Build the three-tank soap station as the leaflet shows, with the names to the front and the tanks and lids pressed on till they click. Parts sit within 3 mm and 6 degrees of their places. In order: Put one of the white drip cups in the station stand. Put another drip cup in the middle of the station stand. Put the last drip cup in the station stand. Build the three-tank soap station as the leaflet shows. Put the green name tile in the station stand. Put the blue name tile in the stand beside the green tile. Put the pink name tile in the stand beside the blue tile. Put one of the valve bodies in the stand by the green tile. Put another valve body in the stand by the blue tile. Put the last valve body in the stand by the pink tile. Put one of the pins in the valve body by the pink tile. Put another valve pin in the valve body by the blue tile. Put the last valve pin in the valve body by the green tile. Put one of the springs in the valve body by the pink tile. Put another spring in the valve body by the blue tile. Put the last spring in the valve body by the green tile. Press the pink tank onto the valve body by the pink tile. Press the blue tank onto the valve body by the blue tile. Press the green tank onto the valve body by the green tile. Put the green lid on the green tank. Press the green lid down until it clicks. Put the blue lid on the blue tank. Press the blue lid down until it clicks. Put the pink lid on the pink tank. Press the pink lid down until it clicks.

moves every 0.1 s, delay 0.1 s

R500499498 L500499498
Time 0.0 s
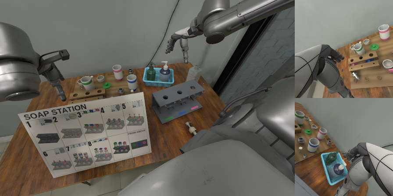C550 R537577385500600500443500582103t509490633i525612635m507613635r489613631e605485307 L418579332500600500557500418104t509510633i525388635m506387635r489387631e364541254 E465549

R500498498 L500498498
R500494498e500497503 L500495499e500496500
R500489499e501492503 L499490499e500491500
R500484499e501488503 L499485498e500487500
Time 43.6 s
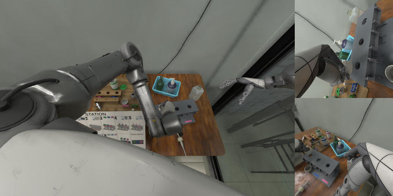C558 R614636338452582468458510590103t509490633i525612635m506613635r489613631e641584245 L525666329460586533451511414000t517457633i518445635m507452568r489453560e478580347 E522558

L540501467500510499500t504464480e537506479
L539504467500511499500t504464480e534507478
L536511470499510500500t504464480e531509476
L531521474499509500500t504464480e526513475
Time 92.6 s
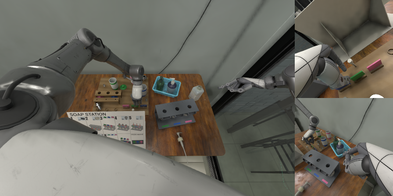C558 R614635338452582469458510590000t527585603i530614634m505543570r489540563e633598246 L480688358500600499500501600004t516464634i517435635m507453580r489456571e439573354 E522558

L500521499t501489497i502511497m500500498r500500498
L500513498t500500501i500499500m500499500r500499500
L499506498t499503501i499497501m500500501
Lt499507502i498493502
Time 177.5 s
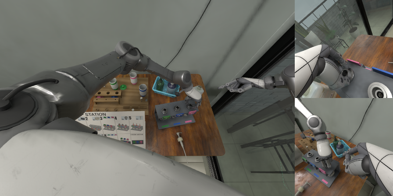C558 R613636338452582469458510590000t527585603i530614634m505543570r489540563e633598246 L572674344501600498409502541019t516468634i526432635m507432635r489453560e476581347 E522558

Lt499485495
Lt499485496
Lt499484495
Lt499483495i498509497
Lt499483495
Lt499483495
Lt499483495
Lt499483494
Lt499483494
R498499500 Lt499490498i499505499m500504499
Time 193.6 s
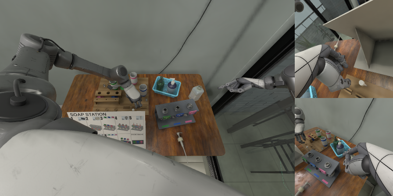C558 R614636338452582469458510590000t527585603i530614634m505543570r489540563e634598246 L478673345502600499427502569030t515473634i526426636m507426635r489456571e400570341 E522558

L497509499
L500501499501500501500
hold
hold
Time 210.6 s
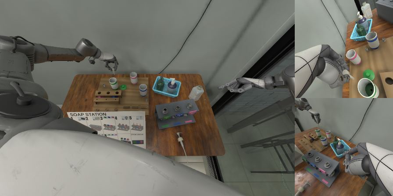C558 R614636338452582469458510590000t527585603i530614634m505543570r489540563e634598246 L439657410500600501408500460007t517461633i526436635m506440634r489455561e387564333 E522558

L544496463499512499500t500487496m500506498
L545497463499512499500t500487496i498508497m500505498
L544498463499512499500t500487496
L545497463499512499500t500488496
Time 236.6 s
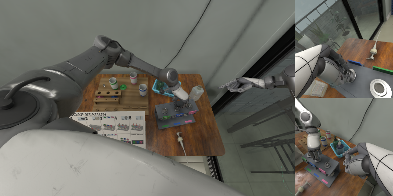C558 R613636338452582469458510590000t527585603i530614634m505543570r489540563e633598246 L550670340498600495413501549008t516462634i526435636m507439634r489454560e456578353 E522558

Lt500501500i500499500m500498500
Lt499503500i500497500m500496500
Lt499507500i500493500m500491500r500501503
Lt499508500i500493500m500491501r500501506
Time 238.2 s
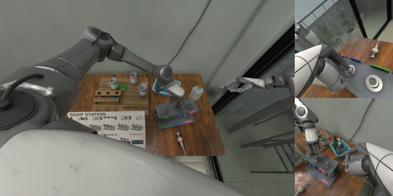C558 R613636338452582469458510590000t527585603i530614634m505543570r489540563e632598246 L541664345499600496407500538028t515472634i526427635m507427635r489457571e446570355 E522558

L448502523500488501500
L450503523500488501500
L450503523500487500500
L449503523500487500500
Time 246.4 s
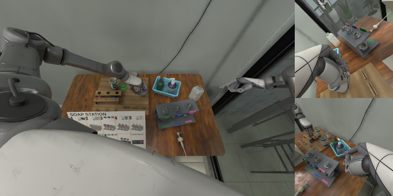C558 R614636338452582469458510590000t527585603i530614634m505543570r489540563e634598246 L486664362500600501400500500007t517461634i526438635m506438635r488454560e394563340 E522558

L547498470499512500500t499488496
L548497470500512500500t498488496
L548497469500512500500t498488496
L547498470500511500500t498488496
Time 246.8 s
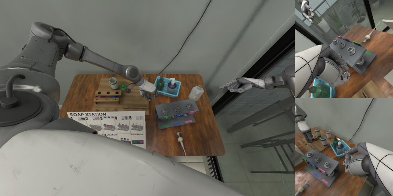C558 R614636338452582469458510590000t527585603i530614634m505543570r489540563e633598246 L506664350500600501402500518007t517461634i526438635m506438635r488454560e411564349 E522558

L545499471500510500500t498488496
L543500472500510500500t498488496
L535503477499510500500t498489496
L523505485500510499500t498489496
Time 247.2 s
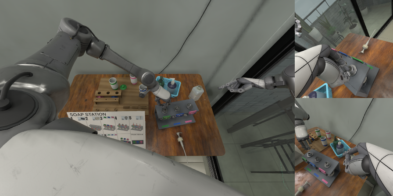C558 R614636338452582469458510590000t527585603i530614634m505543570r489540563e633598246 L525664338500600501406499533007t517461634i526438635m506438635r488454560e431564355 E522558

L511505491500507499500t498488496
Lt498488496
R498498499 Lt497488496
Lt497488496
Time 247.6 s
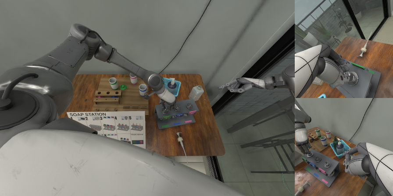C558 R614636338452582469458510590000t527585603i530614634m505543570r489540563e633598246 L530666335500600500409500541007t517461634i526438635m506438635r488454560e437568355 E522558

Lt497488496
Lt497488496
Lt497488496
R498499500 L498500499t497488496
R497499500 Lt497488496
L498500499t497488496
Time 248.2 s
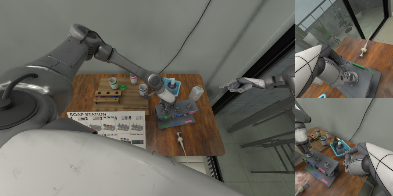C558 R614636338452582469458510590000t527585603i530614634m505543570r489540563e633598246 L530666335500600500409500541007t517461634i526438635m506438635r488454560e437568355 E522558

Lt497488496
Lt496489496
Lt496489496
L498502500t496489496
L496505501t496488496
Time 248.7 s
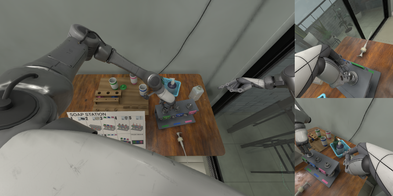C558 R613636338452582469458510590000t527585603i530614634m505543570r489540563e633598246 L529666335500600500409500541007t517462634i526438635m506438635r488454560e437569355 E522558

L497507500t496488496m501504498
L498508500t496488496
L499505499t496488496
Lt496488496
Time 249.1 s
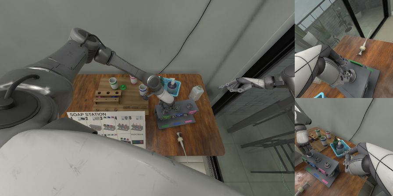C558 R613636338452582469458510590000t527585603i530614634m505543570r489540563e633598246 L529670336500600500409500541007t517462634i526438635m507438635r488454560e436571354 E522558

Lt496488496
Lt496488496
Lt497491497i499505498m500503498
Lt499497499i500502499m500501499
Lt500501500i500499500m500499500
hold
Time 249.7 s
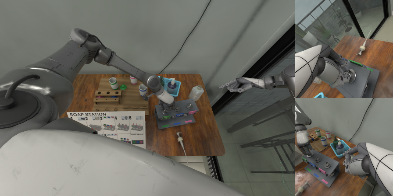C558 R613636338452582469458510590000t527585603i530614634m505543570r489540563e633598246 L529670336500600500409500541008t517462634i526438635m507437634r488454560e436572354 E522558

Lt500501500i499499500m500499500
Li500499500m500499500
Lt500502500i500497500m500497500
Lt499507500i500492500m500492500r500501503
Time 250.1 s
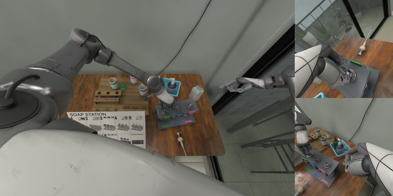C558 R613636338452582469458510590000t527585603i530614634m505543570r489540563e633598246 L529670336500600500409500541012t516464634i526436635m507436635r488454560e436572354 E522558

Lt498510500i500488500m500489500r500501506
Lt498512500i500488500m500488500r500501507
Lt498511500i500489500m500489500r501501506
Lt498511500i500490500m500489500r501501505
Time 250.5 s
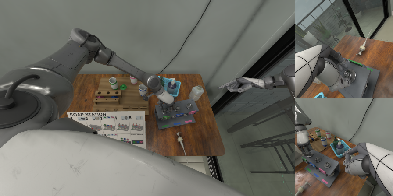C558 R613636338452582469458510590000t527585603i530614634m505543570r489540563e633598246 L529670336500600500409500541032t515473634i526425635m507425635r488455565e436572354 E522558

Lt498511500i500489500m500489501r501501504
Lt498512500i500489501m500489501
Li500492500
hold
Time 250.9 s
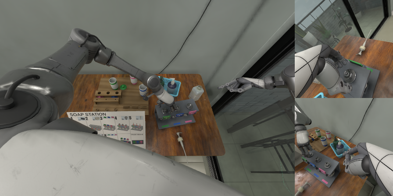C558 R613636338452582469458510590000t527585603i530614634m505543570r489540563e633598246 L529670336500600500409500541059t512487634i526411635m507411636r490456571e436572354 E522558

hold
Li500499500
L499498499
hold
L499496499
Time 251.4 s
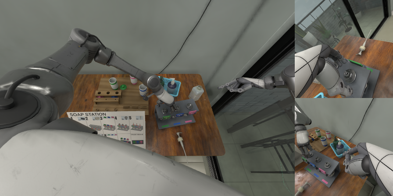C558 R613636338452582469458510590000t527585603i530614634m505543570r489540563e633598246 L529670336500600500409500541068t512492634i526407635m507407636r490456571e436572354 E522558

L498490500500498500500
L496484505500496500500
L486486519501492500500
L476492532500489500500
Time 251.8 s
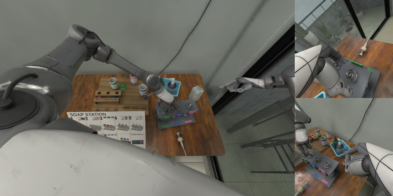C558 R613636338452582469458510590000t527585603i530614634m505543570r489540563e633598246 L528666337500600500407500538068t512492634i526407635m507407636r490456571e435568355 E522558

L470498541500489500500
L469502543500491499500
L469503543500491499500
L470503543500489500500
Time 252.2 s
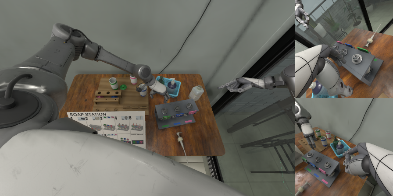C558 R614636338452582469458510590000t527585603i530614634m505543570r489540563e633598246 L517665353500600500403500524068t512492634i526407635m507407636r490456571e422568352 E522558

L470502543500488500500
L470503542500488500500
L470503542501488500500
L470503542501489500500
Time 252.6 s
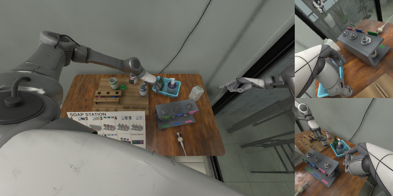C558 R614636338452582469458510590000t527585603i530614634m505543570r489540563e633598246 L505666371501600499400501508068t512492634i526407635m507407636r490456571e412571348 E522558

L470502543501489500500
L470502542501488500500
L471502543501488501500
L471503542501489501500
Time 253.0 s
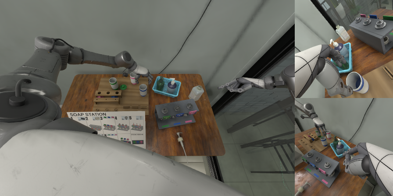C558 R614636338452582469458510590000t527585603i530614634m505543570r489540563e633598246 L492667390501600500400501491068t512492634i526407635m507407636r490456571e408574345 E522558

L472503542501490500500
L471504540501490500500
L472505538501490500500
L476506535501491501500
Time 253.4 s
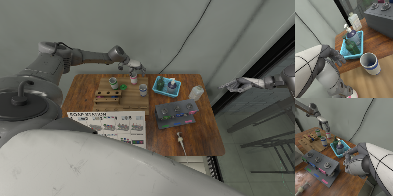C558 R614636338452582469458510590000t527585603i530614634m505543570r489540563e633598246 L480669408501600499403500476068t512492634i526407635m507407636r490456571e410578344 E522558

L483507525501491501500
L492506514501492501500
L497504504501495500500
L500500500501498500500
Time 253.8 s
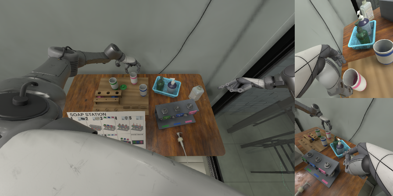C558 R614636338452582469458510590000t527585603i530614634m505543570r489540563e633598246 L472672420500600499407500463068t512492634i526407635m507407636r490456571e415583344 E522558

L500499498
hold
R500499499
hold
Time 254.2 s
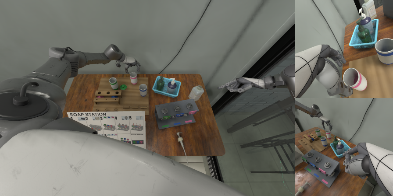C558 R614636338452582469458510590000t527585603i530614634m505543570r489540563e633598246 L472673420500600500408500462068t512492634i526407635m507407636r490456571e415583344 E522558

hold
R501499498 L501498498
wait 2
R499499499
hold
L500504498
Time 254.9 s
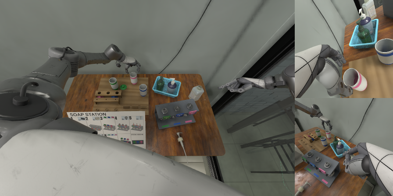C558 R614636338452582469458510590000t527585603i530614634m505543570r489540563e633598246 L472673420500600500408500462068t512492634i526407635m507407636r490456571e415583344 E522558

L500513498
L500519498
L500520498
L500516499
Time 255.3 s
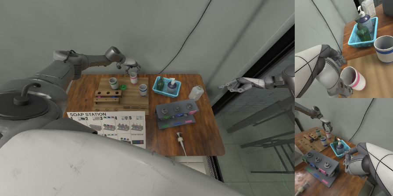C558 R614635338452582469458510590000t527585603i530614634m505543570r489540563e634598246 L472678420501600500408500462068t512492634i526407635m507407636r490456571e418587343 E522558

L500512498
L500507498
hold
L500499498
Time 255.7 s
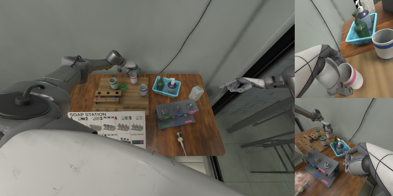C558 R614636338452582469458510590000t527585603i530614634m505543570r489540563e633598246 L472684420500600500408500462068t512492634i526407635m507407636r490456571e423592342 E522558

hold
hold
Lt501497500i500504500m500504500
Lt501494500i500507500m500507500
Lt502491500i500510500m500510500
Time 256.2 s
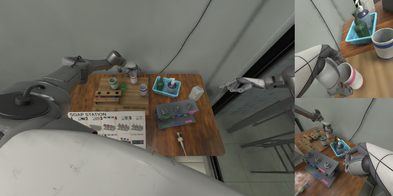C558 R614636338452582469458510590000t527585603i530614634m505543570r489540563e633598246 L472684420500600500408500462067t512491634i526407635m507408636r490456571e423592342 E522558

Lt502489500i500510500m500506500
Lt501496500i500505500m500506500
Lt500495500m500504499
Lt501479496i499510498m499511496r500500498
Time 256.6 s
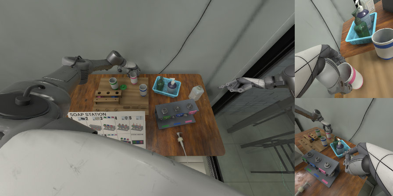C558 R614636338452582469458510590000t527585603i530614634m505543570r489540563e633598246 L472684420500600500408500462053t513485634i526416636m507416636r490456571e423592342 E522558

Lt503463490i498517496m499517494r500500497
L500493498t504458488i498519496m499519494
L500482498t504458487i498522495m500521493r500500497
L499468499500503500500t504459488r500500497
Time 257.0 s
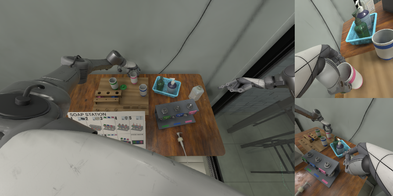C558 R614636338452582469458510590000t527585603i530614634m505543570r489540563e633598246 L472683420500600500408500462049t513483634i526417635m506417635r490456568e422592342 E522558

L499456499500506500500t503462489i497520496m500520494r500500497
L500449498500508500500t503466491i497518497m499518495r500500497
L500445498499509500500t502471493i497515497m499515496r500499497
L503446496499510500500t502475495i498513498m499513497r500499497
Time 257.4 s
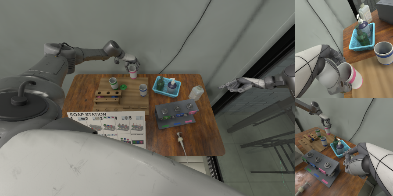C558 R614635338452582469458510590000t527585603i530614634m505543570r489540563e634598246 L472664420500600501405500470049t513483634i526417635m507418635r490456564e413579345 E522558

L509447492499511500500t501478496i498512498m500512497r500499497
L518453485499511500500t501479496i498511498r499499498
L527462478499512500500t501480497m500511498
L535473472499512500500t501477495i499512498m500512497r499499499
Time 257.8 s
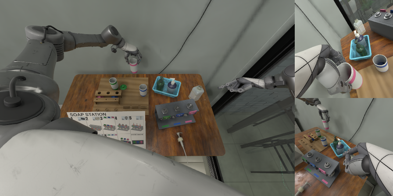C558 R614636338452582469458510590000t527585603i530614634m505543570r489540563e634598246 L477644416500600501401500485050t513484634i526417635m507418635r489455561e409565347 E522558

L541485469499511500500t502471494i499515498m500514497r500499499
L543493467499510500500t502468492i498516497m500515495
L543497466499509499500t502466492m500516495
L543497467500509499500t502467492
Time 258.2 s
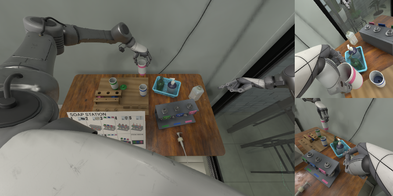C558 R614636338452582469458510590000t527585603i530614634m505543570r489540563e633598246 L494639403499600500400499501049t513484634i526418635m507418635r489453560e411559350 E522558

L542498467500509500500t502468493m500516496
L543497466499509500500t502469493m500515496
L542497466499509500500t502471493i498515497m500514496
L542497467500509499500t501472494i498514497
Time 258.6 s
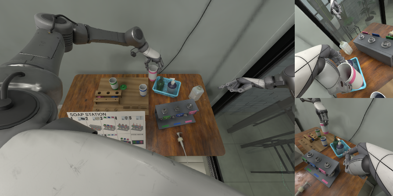C558 R614636338452582469458510590000t527585603i530614634m505543570r489540563e633598246 L513638389499600500401499514050t513484634i526418635m507418635r489453560e419558353 E522558

L543498467500509499500t501473495i498513498m500513497
L542498467500509500500t501474495
L542497467500509500500t501474495
L542497467500509499500t501475495i498513498m500512497
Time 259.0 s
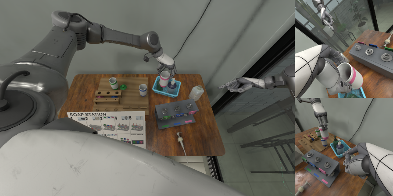C558 R614636338452582469458510590000t527585603i530614634m505543570r489540563e633598246 L531638376499600500404499527050t513484634i526417636m507418636r489453560e431558356 E522558

L542498466500509499500t501475495
L542498466500509500500t501474495
L542497467500509500500t501473494m499513496
L541498468500509500500t501472494i498514497m499514496
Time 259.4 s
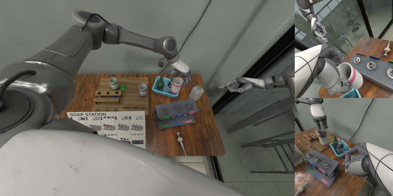C558 R614636338452582469458510590000t527585603i530614634m505543570r489540563e633598246 L549637362499600500408499539050t513484634i526417636m507418636r489453560e446558358 E522558

L540499468500508499500t501472494
L538503469500508499500t501472494m500514496
L535509471500509499500t501471494
L527514477500509500500t501471493i498515497m500515496
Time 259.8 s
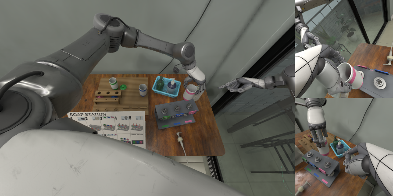C558 R614636338452582469458510590000t527585603i530614634m505543570r489540563e633598246 L566639349500600500414500551050t513484634i526417635m506418636r489453560e463560356 E522558

L516518486500508500500t501470493
L506515493500505499500t501470493
L500507497t501471494
Lt501471494
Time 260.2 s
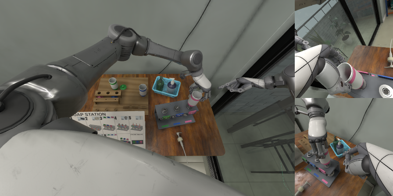C558 R613636338452582469458510590000t527585603i530614634m505543570r489540563e632598246 L572646344500600499419500559049t513483634i526417635m506418636r489453560e473567353 E522558

Lt501471494
Lt500472494i498514498m501514496
Lt500473494m501513496
Lt500473495
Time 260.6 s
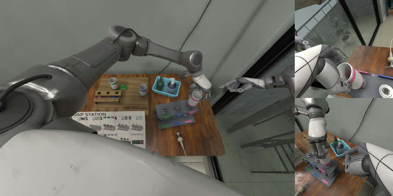C558 R613636338452582469458510590000t527585603i530614634m505543570r489540563e633598246 L573646344500600500419500559050t513484634i526417635m507418636r489453560e474567352 E522558

L498499500t500474495
Lt500474495i499513498
Lt500474495m500512497
Lt500474495
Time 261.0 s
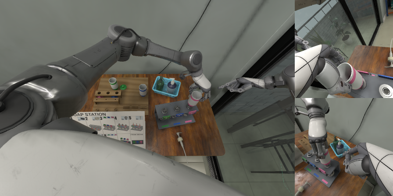C558 R613636338452582469458510590000t527585603i530614634m505543570r489540563e633598246 L572646344500600500419500559050t513484634i526418636m507418635r489453560e474567352 E522558

Lt500474495
L498499500t500475495
L498502500t500475495
L497506499499501500500t500475495
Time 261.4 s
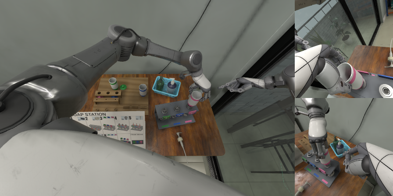C558 R613636338452582469458510590000t527585603i530614634m505543570r489540563e633598246 L572646344500600500419500559050t513484634i527418636m508418636r489453560e473568353 E522558

L497509498t500474495
L498510499t500473495m499513497
L499508500t500473495
L499506499t500473494
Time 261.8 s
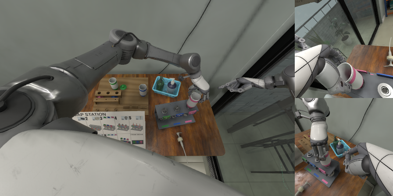C558 R613636338452582469458510590000t527585603i530614634m505543570r489540563e633598246 L572650344500600498420501559050t513484634i527418636m507418636r489453560e474571351 E522558

Lt500474494
L498500499t500474495
Lt500474494i497513497
Lt500474494
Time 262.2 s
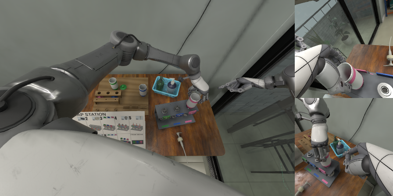C558 R613636338452582469458510590000t527585603i530614634m505543570r489540563e633598246 L572651344500600499420501559050t513484634i527418636m507418636r489453560e474572351 E522558

Lt500474494
Lt500472494i498514497m500514496
Lt501470494i498515498
R497498499 Lt501470494
Lt500470494
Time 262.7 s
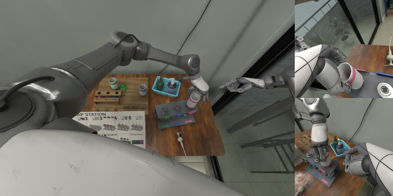C558 R613636338452582469458510590000t527585603i530614634m505543570r489540563e633598246 L572651344500600499420501559050t513484634i525417635m507418636r489453560e474572351 E522558

Lt500471494
Lt500472494i498514497
Lt500473494m500513496
L498501499t500474495
L498504499t500474495
L498506499t500473495
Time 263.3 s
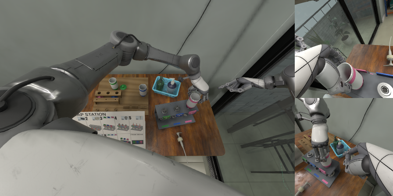C558 R613635338452582469458510590000t527585603i530614634m505543570r489540563e633598246 L572652344500600499420501559050t513484634i525418635m507418636r489453560e474572351 E522558

L498506500t500472494
L498507500t500471494
L498509500t500470494m500513497
L498511500t500467492i498516497m500515496
